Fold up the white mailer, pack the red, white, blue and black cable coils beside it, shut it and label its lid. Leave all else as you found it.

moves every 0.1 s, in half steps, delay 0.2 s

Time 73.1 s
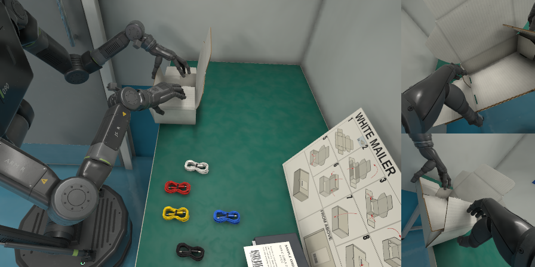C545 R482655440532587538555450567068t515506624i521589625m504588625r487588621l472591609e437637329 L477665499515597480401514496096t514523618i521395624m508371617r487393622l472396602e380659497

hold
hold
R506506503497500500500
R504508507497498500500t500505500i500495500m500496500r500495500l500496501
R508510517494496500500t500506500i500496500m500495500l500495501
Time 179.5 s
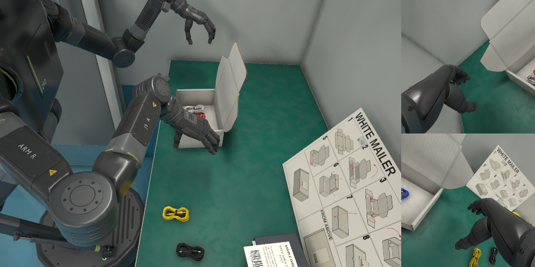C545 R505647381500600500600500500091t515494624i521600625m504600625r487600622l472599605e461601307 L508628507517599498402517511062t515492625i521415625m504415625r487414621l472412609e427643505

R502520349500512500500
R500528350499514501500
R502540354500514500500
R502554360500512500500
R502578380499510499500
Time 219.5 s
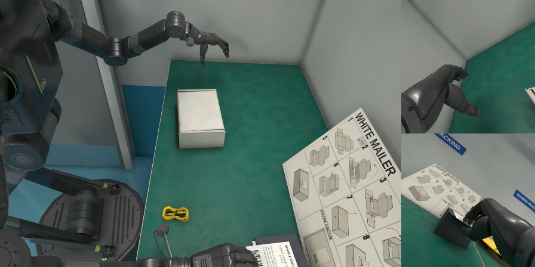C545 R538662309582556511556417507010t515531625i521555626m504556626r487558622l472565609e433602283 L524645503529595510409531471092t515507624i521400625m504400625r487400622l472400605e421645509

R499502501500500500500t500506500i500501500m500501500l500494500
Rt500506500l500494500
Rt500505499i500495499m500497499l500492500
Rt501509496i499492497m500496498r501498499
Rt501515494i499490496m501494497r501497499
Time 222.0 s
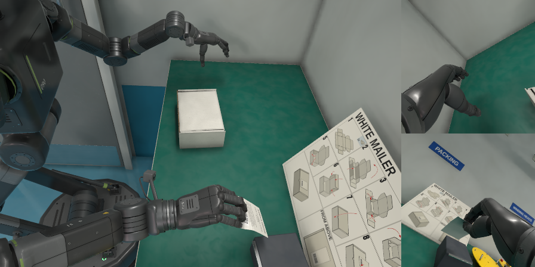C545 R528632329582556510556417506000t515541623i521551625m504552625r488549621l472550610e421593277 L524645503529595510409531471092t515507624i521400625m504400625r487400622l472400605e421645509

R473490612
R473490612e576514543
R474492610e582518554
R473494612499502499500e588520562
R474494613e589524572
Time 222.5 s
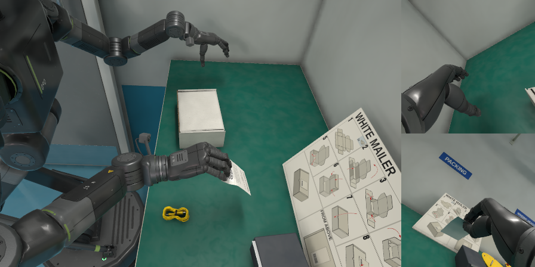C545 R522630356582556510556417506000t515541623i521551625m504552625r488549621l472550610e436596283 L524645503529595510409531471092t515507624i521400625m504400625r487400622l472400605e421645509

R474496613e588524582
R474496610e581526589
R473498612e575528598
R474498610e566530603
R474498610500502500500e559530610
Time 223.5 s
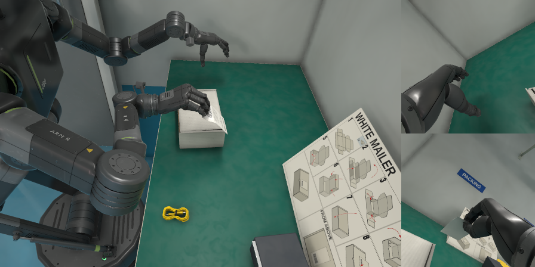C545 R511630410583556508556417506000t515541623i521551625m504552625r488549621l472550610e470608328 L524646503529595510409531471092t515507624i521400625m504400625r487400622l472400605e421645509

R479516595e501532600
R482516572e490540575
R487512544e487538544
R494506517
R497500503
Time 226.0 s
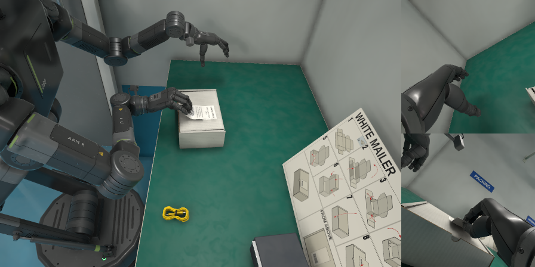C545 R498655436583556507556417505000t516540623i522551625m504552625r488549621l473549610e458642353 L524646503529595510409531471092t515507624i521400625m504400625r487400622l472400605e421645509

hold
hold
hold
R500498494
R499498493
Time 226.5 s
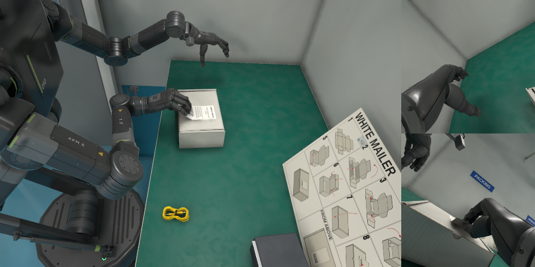C545 R497655436583556507556417505000t516540623i522551625m504552625r488550621l473549610e457642353 L524645504529595510409531471092t515507624i521400625m504400625r487400622l472400605e421645509

R499498493
hold
Rt502509497i498491496m500497499r500499499
hold
R500498497500500503500t501507498i499493497m500498499
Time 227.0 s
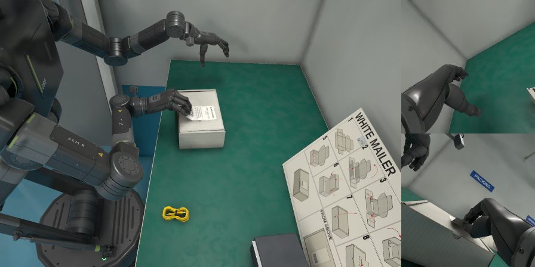C545 R498655436583556507556417505000t516540623i522550625m504552625r488550621l473549610e457642353 L524646503529595510409531471092t515507624i521400625m504400625r487400622l472400605e421645509

R504496499499500518500t500502499i500498499m500499499r500499500
R510492499497498537500t500499500i501501500m500501500r500501500l500501500
R516488499496498547500t500499500i501502500m500502500r500502500l500502500e516482496
R516490499496498549500t500498500i500502500m500503500r500502500l500503500e518480499
R517492500494498548500t500497500i500503500m500503500r500503500l500503500e517480503
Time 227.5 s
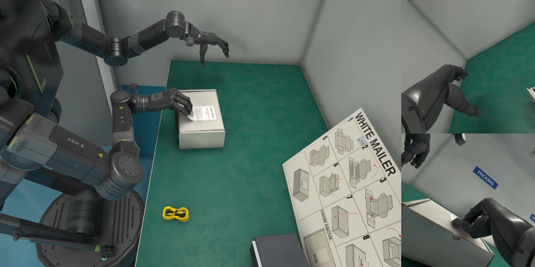C545 R498655436576565507565424506000t516539624i522551625m504552625r487550621l473549609e458642352 L524645503529595510409531471092t515507624i521400625m504400625r487400622l472400605e421645509

R516496501496496549500t500493500i500507500m500507500r500507500l499507500e513482507
R516498501496496549500t500485501i500514501m500512501r500515501l499517500
R514502500494498548500t500476501i500518500m500514500r500519501l499520500
R517502500494498548500t500475500i499515500m500513500l500514500
R516502501493498547500t500480499r500509500l501510500
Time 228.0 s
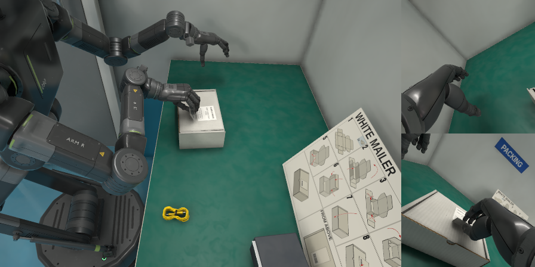C545 R501655436543590505590457511011t515534623i522559625m504561625r487559621l472558610e461637353 L524645503529595510409531471092t515507624i521400625m504400625r487400622l472400605e421645509

R513504501494498542500t500488499
R510506501494498540500
R510506501496498538500t499499500m500501500e511480523
R508506503497498534500t499508501e511480523
R506504503497498523500t500513501
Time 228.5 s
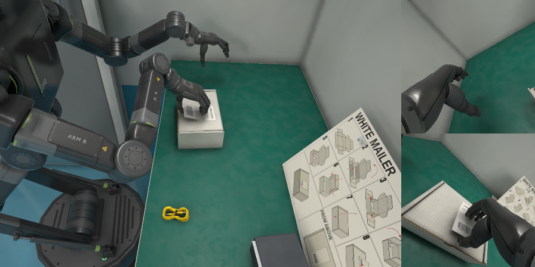C545 R504657437506600500599494514052t515506623i521574625m504573625r487575621l473576610e464634358 L524646503529595510409531471092t515507624i521400625m504400625r487400622l472400605e421645509

Rt500505501i500498500m500499500
Rt501508500i500496500m500498500
Rt501512498i500494499m500496499
Ri500494499
R494504497t500506499i500497500m500499500r500501500l500502500
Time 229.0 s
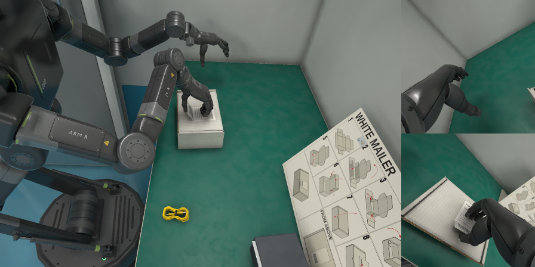C545 R505657437490599499598510515042t515515624i521572625m504573625r487575621l473576610e466631361 L524646503529595510409531471092t515507624i521400625m504400625r487400622l472400605e421645509

R493500496t499495501i500507501m500506501r500505500l500505500
R490500496t499486502i500515501m500512501r500509500l500509500
R490502496t499484502i500516501m500513501r500509500l500506500
R493502496i501515501m500512501l500506499
R493504496t500495500i501513500m500509500
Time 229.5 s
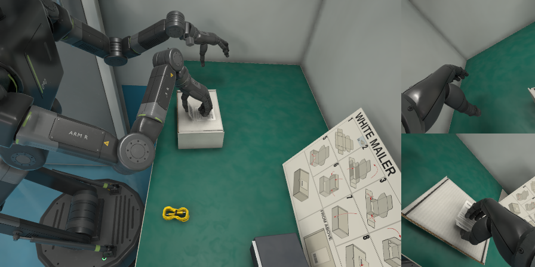C545 R504658437490599499598511515038t515520624i521572625m504575625r487579622l473581610e465631361 L524645503529595510409531471092t515507624i521400625m504400625r487400622l472400605e421645509

R493502496i501511500
R493496496500502497500i500510499m500505500
R496484496500500494500
R500468497501500490500i500503500m500498501e510484493
R513466499503496486500i500496501e520468486
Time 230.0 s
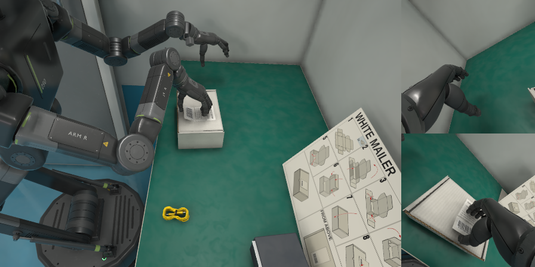C545 R502657437490600499598510515063t515510625i521588625m504588625r487585621l473587609e465632361 L524646503529595510409531471092t515507624i521400625m504400625r487400622l472400605e421645509

R535484499503492483500i500494501m500496500e518470479
R541506499503492486500i500494500e509486483
R528522500503494492500
R510530499
R501532499
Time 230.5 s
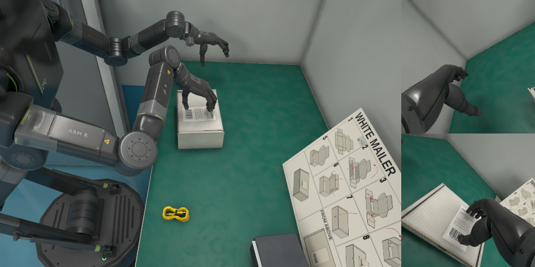C545 R508653437501600500598499519061t515509624i521586626m504585625r487585621l473587609e468627357 L524645503529595510409531471092t515507624i521400625m504400625r487400622l472400605e421645509

R499524499
hold
hold
hold
Rt501500500
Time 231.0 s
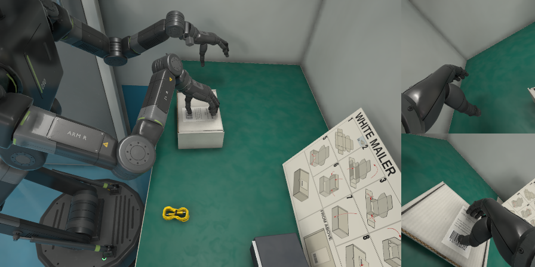C545 R509658438503600501598497520060t515509624i521584625m504584625r487585621l473587609e467629356 L523645503529595510409531471092t515507624i521400625m504400625r487400622l472400605e421645509

R497508497t501497500i500503500m500504501r500503500l500502500 Lt500502500i500498500m500498500r500497500l500498499
R497500497t501491500i500510500m501511501r500508500l500507498 Lt500506499i500494499m500494500r500494500l500495497
R496486496t501483500i500517500m501519501r500513500l500511496 Li500495499r500494500
R499464493500498497500t501480498i500522497m501527499r500513500l499513495 Lm500496500
R500442483501496493500t500487498i500513498m500519498r500511500l499511495
R507426451503492489500i500505499m499506499r500507500
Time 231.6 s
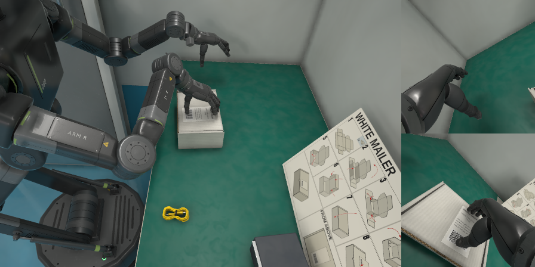C545 R509657437503600501598497520086t515496625i521598625m505598626r487595622l473596606e467629356 L524646504529595510409531471096t515512623i521394624m504395625r487393622l472398603e421645509

R514420418504488484500m499498501r500506500e509472412
R521430391507486482500m500496501e497476381
R524442383507486482500t500501500e485480371
R523456384506486483500
R520466398504488484500m500499500
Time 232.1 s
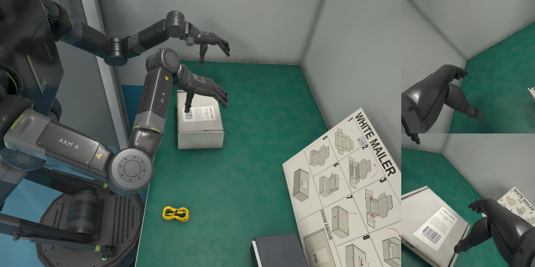C545 R513641421514599505595485528096t515487623i521606624m504607625r487607622l472605602e469623342 L524645503529595510409531471096t515512623i521394624m504394625r487393622l472397603e421645509

R511480435503492489500
hold
hold
hold
hold
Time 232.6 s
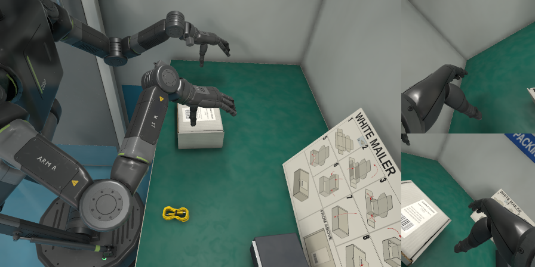C545 R517635405523597509591475534096t515488623i521606624m504606625r487607622l472605602e462621320 L524645503529595510409531471096t515512623i521394624m504394625r487393622l472397603e421645509

hold
L497496500
hold
R499498501
hold
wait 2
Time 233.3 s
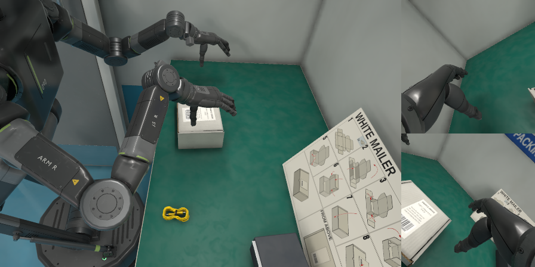C545 R517635405523597509591476534096t515488623i521606624m504606625r487607622l472605602e463621321 L524645504529595510409531471096t515512623i521394624m504394625r487393622l472397603e421645509

L499498499
hold
hold
hold
hold
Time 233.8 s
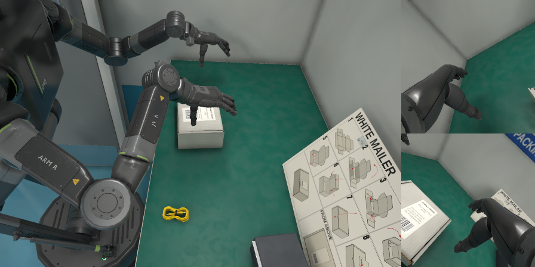C545 R517635405523597509591476534096t515488623i521606624m504606625r487607622l472605602e463621321 L524645504529595510409531471096t515512623i521394624m504394625r487393622l472397603e421645509

hold
hold
hold
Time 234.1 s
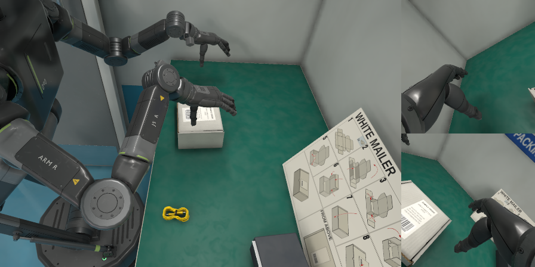C545 R517635405523597509591476534096t515488623i521606624m504606625r487607622l472605602e463621321 L524645504529595510409531471096t515512623i521394624m504394625r487393622l472397603e421645509

hold
hold
hold
hold
hold
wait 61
done
